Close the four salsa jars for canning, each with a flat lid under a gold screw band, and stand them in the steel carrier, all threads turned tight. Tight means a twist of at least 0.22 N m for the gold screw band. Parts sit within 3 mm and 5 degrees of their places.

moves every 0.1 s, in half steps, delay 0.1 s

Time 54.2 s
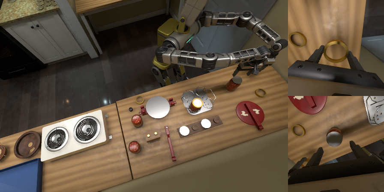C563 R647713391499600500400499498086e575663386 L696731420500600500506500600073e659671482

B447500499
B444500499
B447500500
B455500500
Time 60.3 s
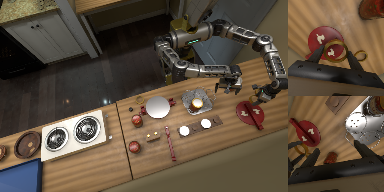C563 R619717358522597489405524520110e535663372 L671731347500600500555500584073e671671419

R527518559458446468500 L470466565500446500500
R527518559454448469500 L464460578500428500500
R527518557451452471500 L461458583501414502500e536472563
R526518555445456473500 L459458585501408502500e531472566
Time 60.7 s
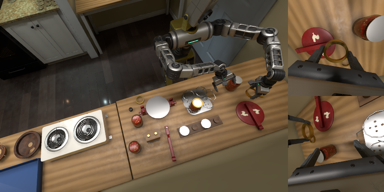C563 R625722371553581475416545470110e527664369 L665724360501600500519500598073e679666431

R526516555440458473500 L459460585501408502500e526478562
R527516557437462476500 L461464583501414502500e522486556
R530518557434468478500 L461468581501424502500e518486553
R535524551435474477500 L472486561501444502500
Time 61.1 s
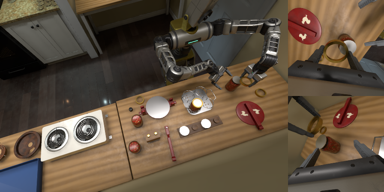C563 R631727386578551464444532423110e533675369 L655714381500600499447501585073e686660448

R542530539439480479500 L486510532501468502500
R539528521451486485500 L494516509503486500500
R531520503468492488500 L498508501502494499500
R515510494484496494500
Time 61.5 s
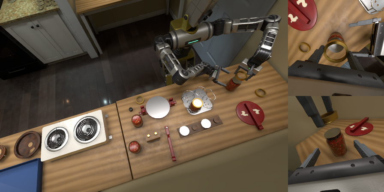C563 R640733393589524461459503409110e543687374 L652715387500600500430500571073e687661450

R505504497
hold
R500500500500500500500
hold
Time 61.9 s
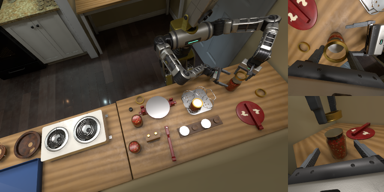C563 R641734392589521461460500408110e543687374 L651715387500600500429500571073e687661450

hold
R511506495
R525514487
R541522481
R550526477e519534516
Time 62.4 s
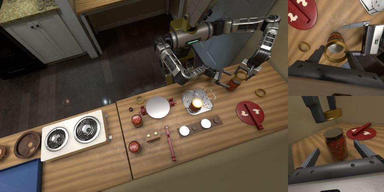C563 R646737390589521460460500409110e546690376 L651715387500600500429500571073e687661450

R548522478e514542517
R541514481
R527506486
R517502493
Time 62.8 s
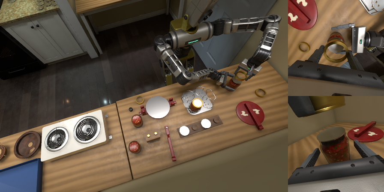C563 R655740386589521460460500409110e548695378 L651715387500600500429500571073e687661450

L500506500
R502502499500500500460 L500516500
R500502500500500500460 L501528502
R500500500500500500460 L501538502
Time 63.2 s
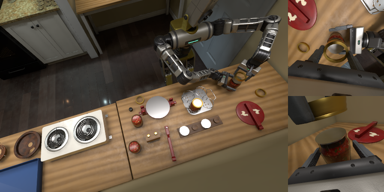C563 R656740385589521461460500408077e549696379 L652719388500600500429500571073e687662450

R500500500500502500483 L500540500
L500536500
R500500500500500500500 L500524500
L500514500
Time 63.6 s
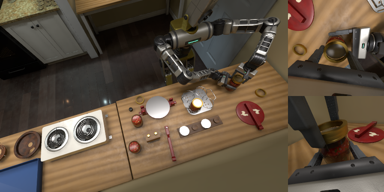C563 R656740385589521460459500409078e550696379 L652726388500600500429500571073e688665449

hold
hold
hold
L500502500501500502500
L500506500502504503500
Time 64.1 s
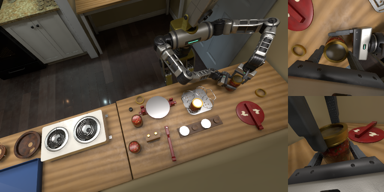C563 R656740385589521460459500409078e550696379 L652727388500600500429500571073e688665449

L498504501502522503500
L498502501501544502500
L498502501501572502500
L498502501503592500500e497500492
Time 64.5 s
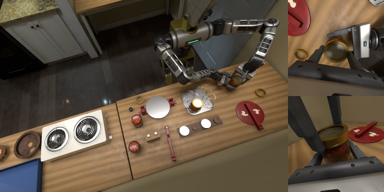C563 R656740385589521460459500409078e550696379 L652728388500600501449499586073e688666449

L498502501503600500500
L498502501503602500500
R500500500 L498502501503602500500e499502496
L498502501503602500500
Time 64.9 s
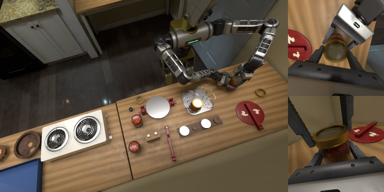C563 R656740385589521460459500409078e549696379 L651728388501600501523499597073e688667449

L501502502503604500500
L501502502502604499500e498500497
L501502502502602499500
L500502500502602499500
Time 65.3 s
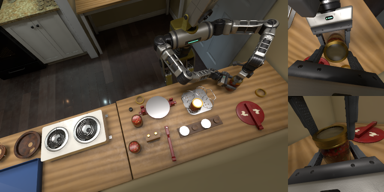C563 R656740385589521460459500409078e549696379 L652728388501600500585499552073e688667449

L500502500500602497500
L500502500500602497500e499498498
L500502500500602497500
L500502500500604497500
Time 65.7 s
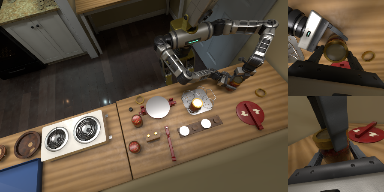C563 R656740385589520460459500409078e549696379 L652728388501600499599499487073e688668449

L500502500500604497500
L500502500499602498500e500500500
L500502500499602498500
L500502500499602498500
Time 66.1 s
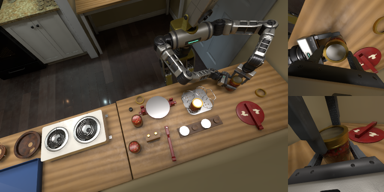C563 R656740385589520460459500409078e550696380 L652729388500600499553499415073e689669450

L500502500497602500500
L500502500497602500500e501500504
L499502498497602500500
L499502498497602500500
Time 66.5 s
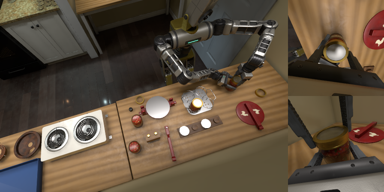C563 R656740386589520460459499409078e550696379 L652729388499600499477499403073e689669450

L499502498498602501500
L499502498498602501500e500500500
L499500498497604502500
L500500500498604504500
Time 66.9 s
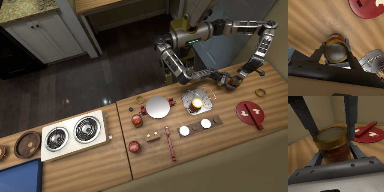C563 R656740385589521460459500409078e550696379 L652729387499600500421499439073e689670450

L497500500500602503500
L497502500500598503500e500498500
L497500500500580503500
L498500501500558503500
